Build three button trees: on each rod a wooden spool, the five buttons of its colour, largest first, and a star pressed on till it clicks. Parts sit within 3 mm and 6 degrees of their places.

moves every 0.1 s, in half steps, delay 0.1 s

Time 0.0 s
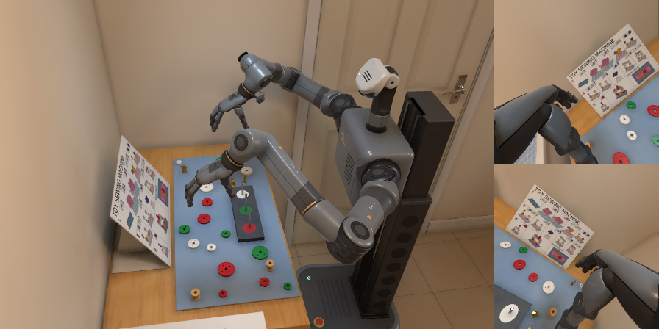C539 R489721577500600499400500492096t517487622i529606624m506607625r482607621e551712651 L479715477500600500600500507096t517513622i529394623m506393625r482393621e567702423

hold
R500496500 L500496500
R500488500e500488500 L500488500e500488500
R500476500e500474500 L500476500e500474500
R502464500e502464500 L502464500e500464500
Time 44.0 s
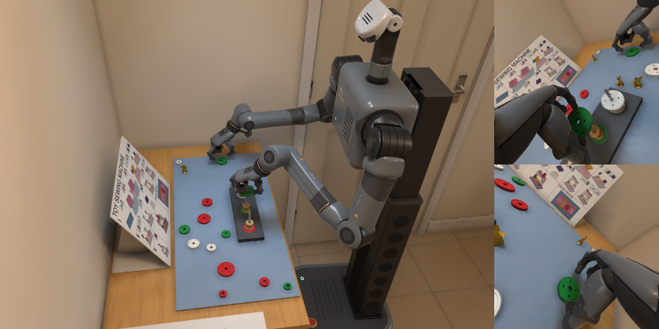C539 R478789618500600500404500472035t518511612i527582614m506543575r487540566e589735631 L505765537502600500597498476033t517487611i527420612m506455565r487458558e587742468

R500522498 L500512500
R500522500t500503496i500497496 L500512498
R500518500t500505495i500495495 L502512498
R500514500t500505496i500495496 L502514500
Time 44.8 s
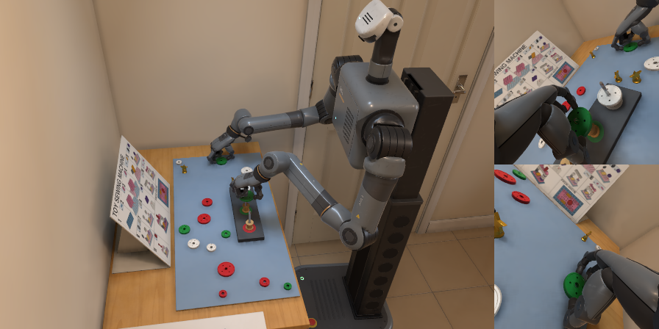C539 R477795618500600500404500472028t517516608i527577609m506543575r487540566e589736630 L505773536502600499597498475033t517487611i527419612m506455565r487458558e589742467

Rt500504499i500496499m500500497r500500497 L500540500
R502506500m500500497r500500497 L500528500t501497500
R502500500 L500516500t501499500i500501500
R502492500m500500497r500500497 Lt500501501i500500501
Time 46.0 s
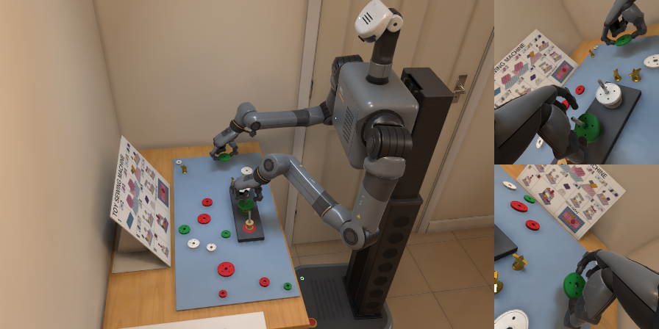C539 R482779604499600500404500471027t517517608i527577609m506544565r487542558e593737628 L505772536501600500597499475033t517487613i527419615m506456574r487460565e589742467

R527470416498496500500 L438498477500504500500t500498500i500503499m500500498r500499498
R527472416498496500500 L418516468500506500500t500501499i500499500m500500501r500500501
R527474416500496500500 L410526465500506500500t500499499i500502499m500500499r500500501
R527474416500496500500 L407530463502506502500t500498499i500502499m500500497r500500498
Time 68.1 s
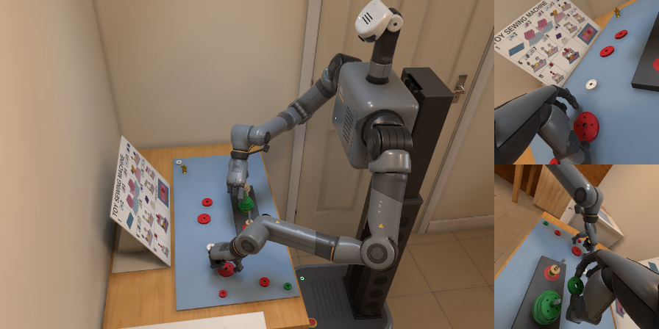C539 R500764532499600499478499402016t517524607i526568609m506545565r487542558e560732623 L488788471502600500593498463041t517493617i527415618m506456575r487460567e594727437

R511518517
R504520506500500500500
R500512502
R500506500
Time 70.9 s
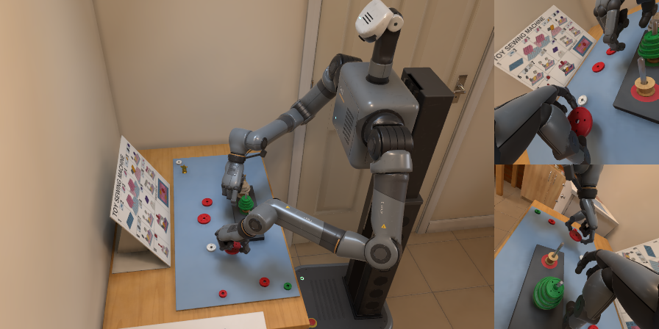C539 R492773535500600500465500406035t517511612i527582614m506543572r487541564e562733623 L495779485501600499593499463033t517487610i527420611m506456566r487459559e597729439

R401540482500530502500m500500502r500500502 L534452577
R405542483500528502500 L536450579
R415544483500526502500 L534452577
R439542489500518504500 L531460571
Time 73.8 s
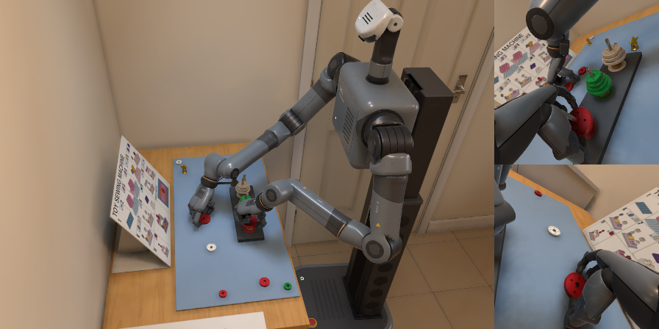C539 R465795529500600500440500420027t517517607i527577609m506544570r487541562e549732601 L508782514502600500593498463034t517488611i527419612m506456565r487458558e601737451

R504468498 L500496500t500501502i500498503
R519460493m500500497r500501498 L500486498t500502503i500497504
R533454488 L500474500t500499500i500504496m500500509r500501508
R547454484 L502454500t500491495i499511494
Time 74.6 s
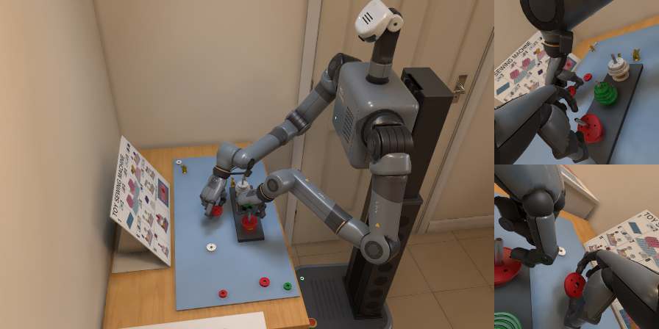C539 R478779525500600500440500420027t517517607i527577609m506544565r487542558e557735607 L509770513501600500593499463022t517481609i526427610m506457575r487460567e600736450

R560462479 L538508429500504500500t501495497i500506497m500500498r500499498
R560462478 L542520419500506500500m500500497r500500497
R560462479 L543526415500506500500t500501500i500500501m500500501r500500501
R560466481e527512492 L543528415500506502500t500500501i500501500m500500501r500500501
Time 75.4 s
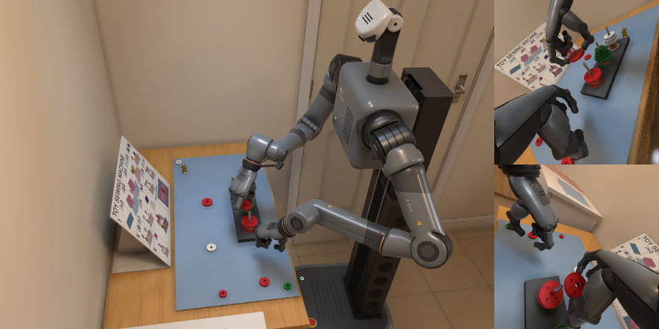C539 R504763517500600500440500420027t517517607i527577609m506545565r487542558e568740606 L526777480500600500590500456018t518478608i526431609m506456574r487460566e626715430

R510510495 L543528415500506500500i500499500
R504514498 L540532419500504500500
R502512500 L536534429500504500500
L524534452
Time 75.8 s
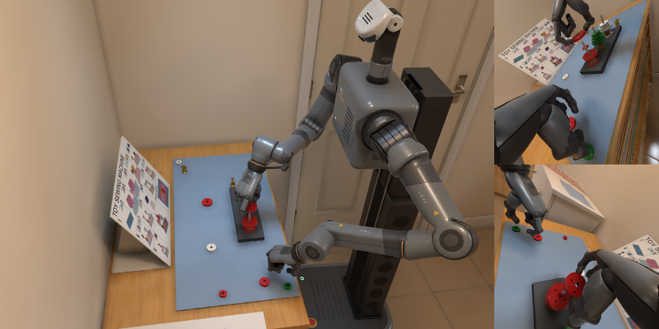C539 R507765515500600500440500420027t517517607i527577609m506545565r487542558e570741606 L535784462500600501588500453018t518478608i526430609m506456575r487460566e632698423

L512532475
R498502500 L505522490
hold
L500502502
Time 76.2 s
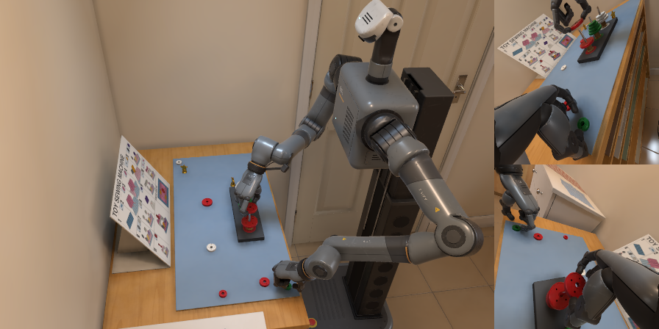C539 R507766515500600500440500420027t517517607i527577609m506545565r487542558e570741606 L538790455500600501587501452018t518478608i526430609m506456575r487460566e631695421

hold
hold
L500500500
L500502500
R502504502 L500508502
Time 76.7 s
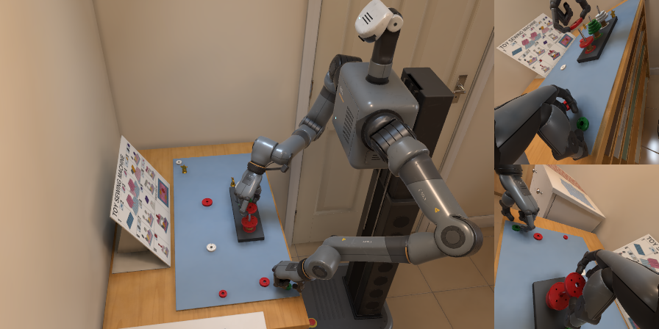C539 R507766515500600500440500420027t517517607i527577609m506545565r487542558e570741606 L538790455500600500587500452018t518478608i526430609m506456575r487460566e631695421

R502508502 L500514504
R502510502 L500518504
R502510500 L500518502t500497500i500503500
R500510500 L502516500t500495500i500505500
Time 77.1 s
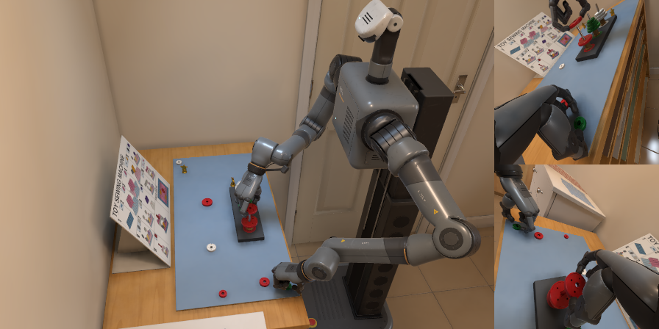C539 R507767516500600500440500420027t517517607i527577609m506545565r487542558e571741607 L538793456500600500587500452018t518478608i526430609m506456575r487460566e631698422

R500512500 L500510500
R500520500 Li500505500
R500530500 Li500505500
R500538502 Lt500501500i500501500
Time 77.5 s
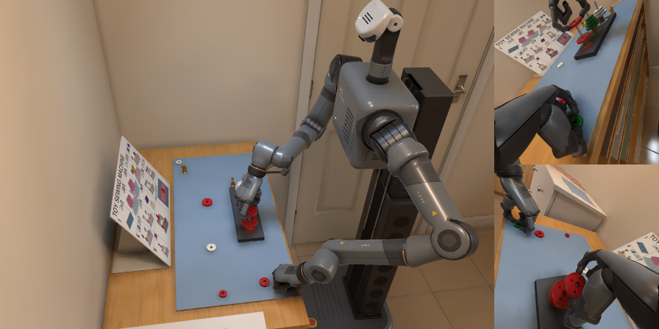C539 R507770516500600500440500420027t517517607i527577609m506545565r487542558e572741607 L538795456500600500587501451012t518474608i526435609m506456575r487460566e630699423

R500540502 L502504498t500499499i500502499m500500498r500500498
R502534500 Lt500498499m500500497r500500497
R502522500t501503500i500497500 L502502498t500496499i500504499m500500497r500500497
R500512500t500501500i500499500 L502496498m500500497r500500497
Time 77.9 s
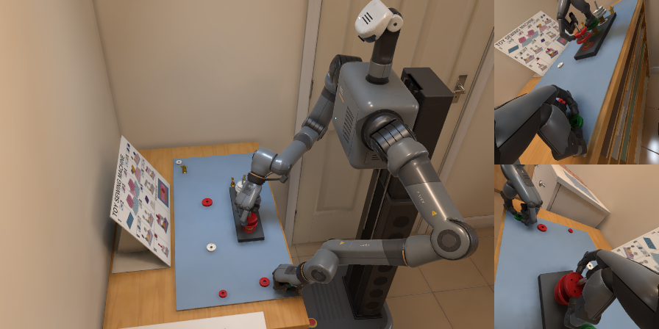C539 R507778516500600500440500420027t517518607i527577609m506545565r487542558e573742607 L538795456500600501587501451011t518474607i526436609m506456573r487460565e630699423

R500506500t500499500i500501500 L502486500m500500497r500500497
R500500500t500498500i500501501 L500468504t501498500i500503499m500500497r500500497
R500494500t500498500i500502503 L495454512m500500497r500499498
R500482500t500497502i500502504 L485448535m500500499
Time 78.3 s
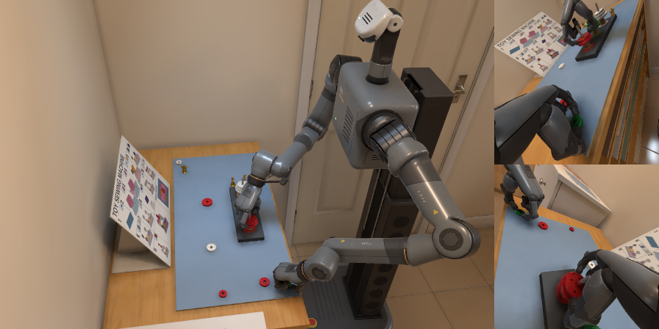C539 R507780516500600500440500420029t517516607i527579609m506545565r487542558e574742607 L538792456500600500588500452010t517473607i525436609m506456569r487460561e631697422

R500470500t500499500i500499499m500500501r500500501 L475446558t500499499r500499500
R500448500i500497497m500499505r500499504 L468450576r500500501
R498432502i500498497m500500506r500498506 L463458589
R489440511500496500500m500500506r500498506 L461464593
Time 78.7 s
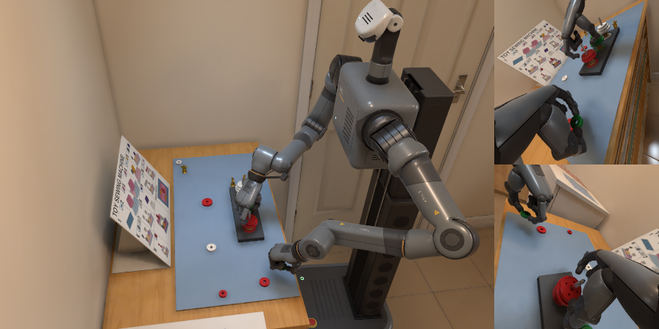C539 R507773516500600500440500420030t517515608i527579610m506544567r487542559e572741607 L534780467500600500588500452011t517473608i525436609m506456568r487459560e631701424

R476458520500492500500m500500504r500499504 L461468593500502500500
R455484537500486498500m500500503r500500503 L461470595
R438506553500482498500m500500502 L461472595
R431522561500482500500 L461472593
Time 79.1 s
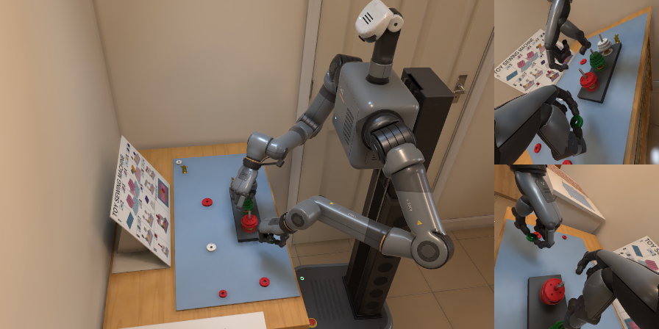C539 R502764520500600500445500416029t517515608i527578609m506544574r487540566e567739610 L525773488500600500587500451010t517473607i525436609m506456568r487459561e622717430

R429532563500482500500 L461472593
R429536563500482500500 L463470593
R427538563500482500500 L463470593
R427542563500482500500 L461474593
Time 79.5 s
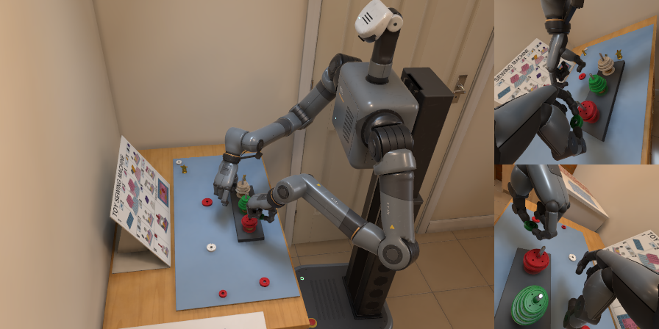C539 R486770534500600500458500409029t517515608i527578609m506544575r487540567e559734617 L516767509500600500587500451010t517473607i525436609m506456568r487459561e605730440

R429546563500482500500 L461476593
R438550555498484500500 L463486587
R446552550500486502500 L468496578
R465548531500490502500 L480512553
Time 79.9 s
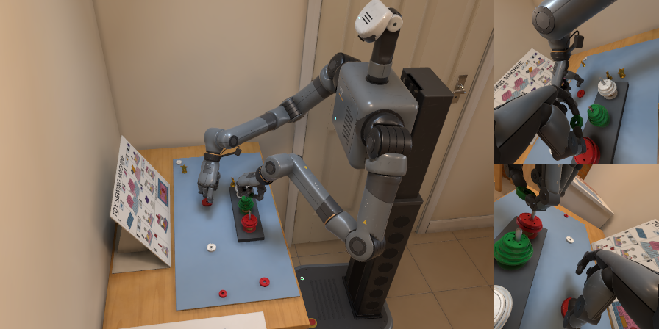C539 R471781547501600500471500404029t517515608i527578609m506544575r487540567e550728619 L508762529500600500587500451010t517473607i525436609m506456568r487459561e588738454

R483540515 L490522525
R496524504502498500500 L497520508
R502510498 L502512502
L502506500
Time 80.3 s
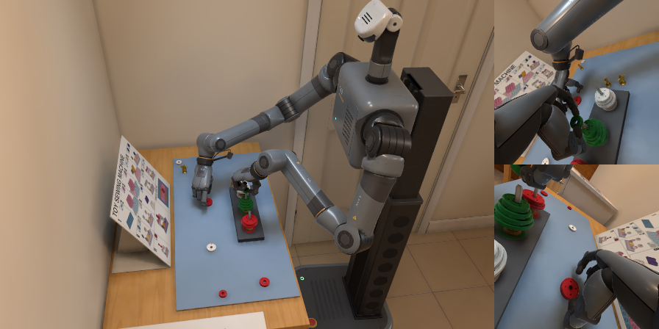C539 R466789552500600500475500403029t517515608i527578609m506544575r487540567e547726616 L504766537500600500587500451010t517473607i525436609m506456568r487459561e584739460

R500502502 L500504500
hold
hold
hold
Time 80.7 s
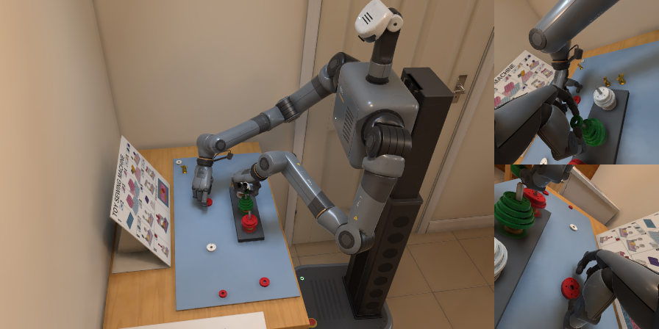C539 R466790552500600500476500403029t517515608i527578609m506544575r487540567e547726616 L504767537500600500587500451010t517473607i525436609m506456568r487459561e584739460

R500508500 L502504500
R500516500 L502508502
R500520500 L500510502
R500520500t500503500i500497500 L500510502
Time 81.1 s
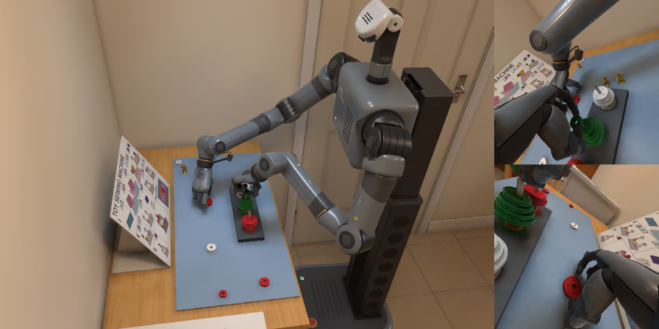C539 R466792552500600500476500403029t517515608i527578609m506544575r487540567e547726615 L505768537500600500587500451010t517473607i525436609m506456568r487459561e584739460

R500516500t500505500i499495500 L500512500
R500510500 L500514500
R500506500t500504500i499495500 L500516500
Ri499495500 L500518500
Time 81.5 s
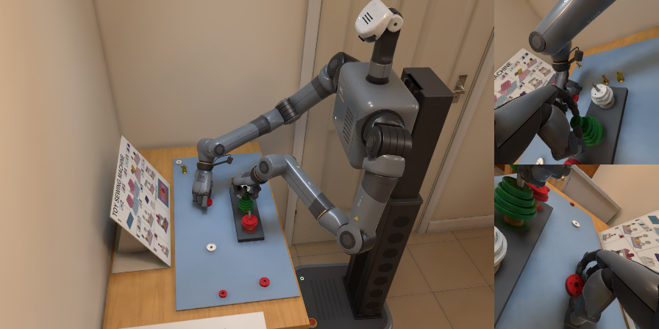C539 R466795551500600500476500403023t517519608i527574609m506544575r487540567e546727614 L505771537500600500587500451010t517473607i525436609m506456568r487459561e585739460

R500504504500500500500t500498500i500499500 L500516500
Rt500500499i500498499m500500499r500500499 L500514500i500502499
Rt501502499i500497499m500500497r500500497 L500508500i500501500
Rt501504499i500496499 L500504500t500501500i500499500
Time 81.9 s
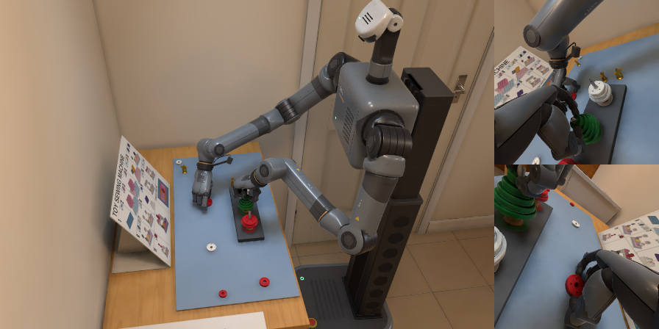C539 R466795551500600500476500403023t517519607i526573608m506544574r487540566e546727613 L505774537500600500587500451011t517473607i526436609m506456568r487459561e586740460

R502496502m500500497r500500497 Lt500502500i500499500
R502488502t500503500m500500497r500500497 L500498500t500501500
R502476498m500500497r500500497 L500486500t500501500
R507464492i500496500m500500497r500500497 L500474498t500504500i500496500
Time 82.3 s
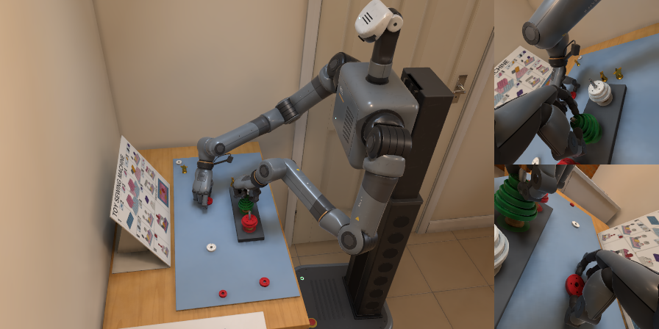C539 R466793552500600500476500403022t517520607i526572608m506544570r487540562e547727614 L505774537500600500587500451013t517475607i526435609m506456568r487459561e586740460

R520456479m500500497 L503466482t500509502i501490500m500500503r500500502
R535454467 L507464464498498500500t500506501i501492500m500500505r500501504
R547458457t501504499m500500498r500501498 L513472439500496500500t500503500m500500505r500501504
R554460452 L516484417500494500500r500500503
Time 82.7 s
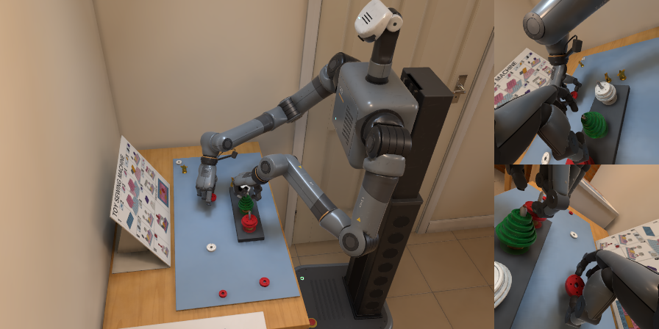C539 R471784547500600500476500403022t517520608i526572609m506544567r487540560e549727617 L506767532500600500588500452024t517482609i526426609m506456572r487460564e586739458

R556462450 L519498405m500500502r500500502
R556462450 L520506401500496500500
R556464450 L520512399500494500500r500500501
R554464450 L520514401
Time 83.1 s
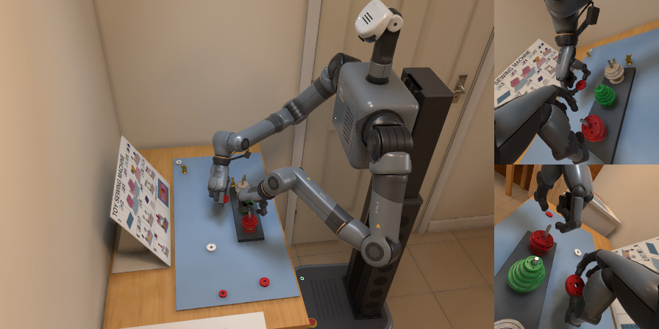C539 R484775536500600500475500403021t517520607i526572609m506544566r487541558e554730618 L510766510500600500590501455024t517482608i526426609m506456574r487460566e598734445

R556464450e515516483 L518514401500496500500
R556462448 L518514399500494500500
R556464450 L520514399500494498500
R554468452 L520514401498496498500
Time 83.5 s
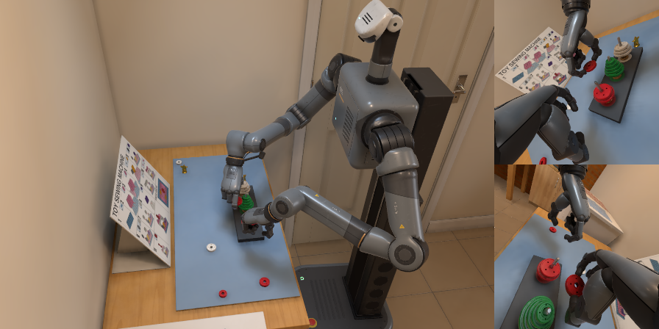C539 R496767524500600500475500403021t517520607i526572609m506544566r487541558e557733615 L514769488500600501591501459024t517482608i526426609m506456575r487460567e612724434

R547476458 L520518401498496500500
R539486465 L519522403500494500500
R526500476 L517530413500494500500
R513512489 L513538431
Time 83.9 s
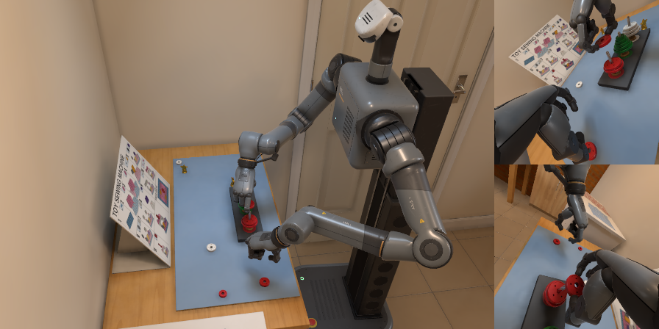C539 R506763516500600500476500403021t517520607i526572609m506544566r487541558e559735612 L518774467500600501592500462024t517482608i526426609m506456575r487460567e622712426

R502514498 L507550458
R500510500 L503558484
R500506500 L500554498
L500544500
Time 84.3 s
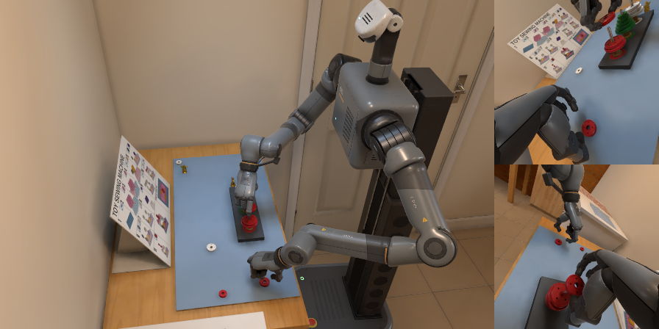C539 R507765515500600500476500403021t517520607i526572609m506544566r487541558e560736611 L520785459500600500593500463024t517482608i526426609m506456575r487460567e624710426

L500526500
L500510500
L502504502
R500502502
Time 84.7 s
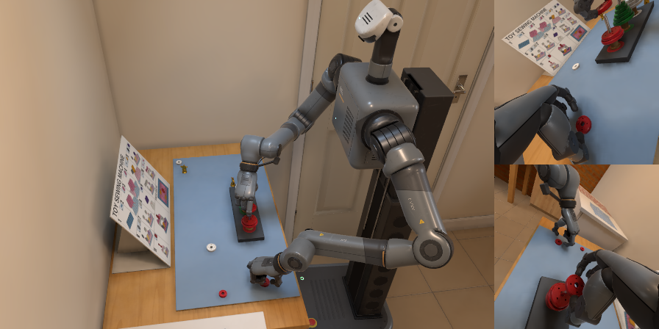C539 R507765515500600500476500403021t517520607i526572609m506544566r487541558e560736611 L520790459500600500593500463024t517482608i526426609m506456575r487460567e623713428

hold
R500500500
R500500500 L500502500
R500506500 L500508500
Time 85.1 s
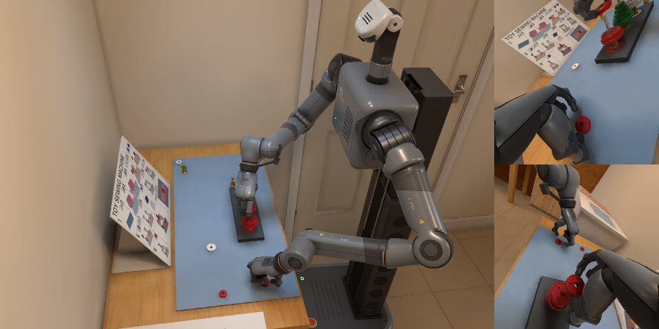C539 R507765515500600500476500403021t517520607i526572609m506544566r487541558e560736611 L520790459500600500593500463024t517482608i526426609m506456575r487460567e623714428

R500514502 L500514500
R500514502 L500518502
R498512500 L500518502t500497500i500503500
R498512500 L500516500t500494500i499505500
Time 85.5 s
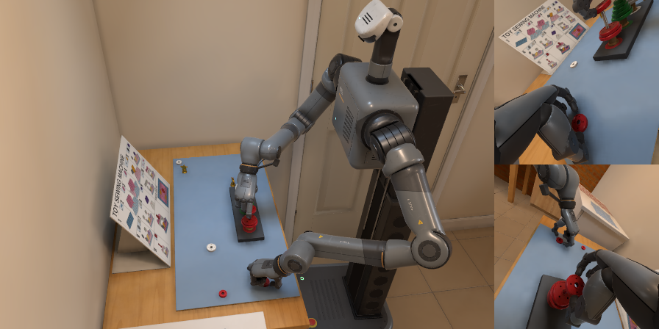C539 R507768515500600500476500403021t517520607i526572609m506544566r487541558e560736611 L520794459500600500593500463024t517482608i526426609m506456575r487460567e623715429

R500512500 L500510500i499505500
R502516500 Li499505500
R500522500 Li499505500
R500528500 Lt500502499i500502499
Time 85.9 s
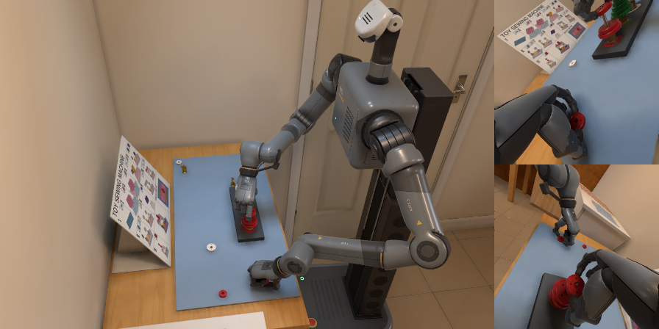C539 R507771515500600500476500403021t517520607i526572609m506544566r487541558e561736611 L520795459500600500593500463017t517477608i526431609m506456575r487460567e623716430

R500532500 L502504498t501499499i500503498m500500498r500500498
R500526500 Lm500500497r500500497
R502518500t500502500r500501500 L502500500t501496499i500504499m500500497
R500510500t500501500i500499500r500501500 L500494500m500500497r500500497
